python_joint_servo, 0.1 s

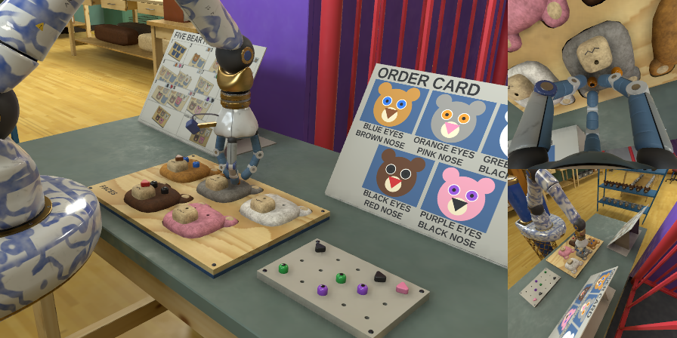R joints 10 36 7 105 -7 40 -36, 519 -42 56, 0 -1 -100, 80 60 0, 20, tips 0 -18 146, 16 9 146, -15 9 146. Torso joints 579. Base. Camera -158 -793 488, 64 66 -38, 72 -69 0
arm.servo_j([0.182, 0.623, 0.120, 1.827, -0.118, 0.698, -0.634])
arm.gripper.move(0.020)
arm.move_thumb(0.000, -0.018, 0.146)
arm.move_index(0.016, 0.009, 0.146)
arm.move_middle(-0.015, 0.009, 0.146)
torso.move(0.579)
base.move(0.000, 0.000, 0.000)

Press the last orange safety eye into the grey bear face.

arm.servo_j([0.183, 0.615, 0.122, 1.824, -0.117, 0.709, -0.635])
arm.gripper.move(0.022)
arm.move_middle(-0.017, 0.010, 0.147)
